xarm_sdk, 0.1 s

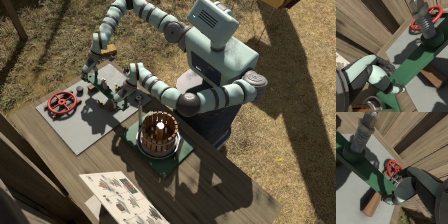R 546 -399 92, 0 0 -100, 100 5 0, 34, tips 12 13 104, 18 60 105, 4 60 105. L 534 -171 90, 1 0 -100, -100 -5 -1, 34, tips 15 -6 105, 20 -52 106, 5 -52 106. Base. Camera 871 414 1042, -43 -36 -83, -73 68 8
right.set_servo_cartesian([545.5, -399.3, 91.5, -179.9, 0.2, 93.0])
right.set_gripper_position(359)
right.move_thumb(12.4, 13.3, 104.4)
right.move_index(18.0, 59.6, 105.4)
right.move_middle(3.7, 60.4, 105.5)
left.set_servo_cartesian([533.9, -170.6, 89.9, -179.5, -0.3, -87.1])
left.set_gripper_position(357)
left.move_thumb(14.8, -5.7, 104.6)
left.move_index(19.7, -52.0, 105.6)
left.move_middle(4.8, -52.2, 105.6)
base.move(0.0, 0.0, 0.0)

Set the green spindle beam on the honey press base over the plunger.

right.set_servo_cartesian([556.0, -367.9, 121.6, -180.2, -0.1, 92.5])
right.set_gripper_position(202)
right.move_thumb(17.0, 44.4, 94.6)
right.move_index(17.4, 41.3, 99.5)
right.move_middle(3.9, 48.6, 100.9)
left.set_servo_cartesian([543.6, -140.1, 120.1, -179.8, 0.2, -87.6])
left.set_gripper_position(204)
left.move_thumb(17.0, -40.6, 96.7)
left.move_index(16.9, -32.9, 97.3)
left.move_middle(4.3, -42.2, 101.6)
